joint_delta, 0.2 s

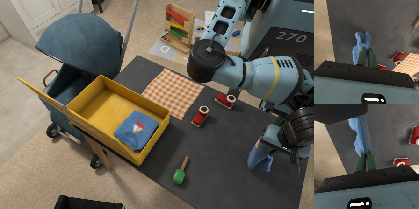R joints 99 18 -93 115 72 -91 112, 374 -26 192, 11 -3 -99, -24 -97 1, 6. L joints 106 0 -98 72 -86 84 58, 476 -55 194, -10 3 -99, -24 -97 0, 8. Torso joints 460. Base. Camera 807 -341 806, -54 -16 -82, -28 96 0

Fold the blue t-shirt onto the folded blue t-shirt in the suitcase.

R504501501502504497493499 L503501502500502502506499 B500500500
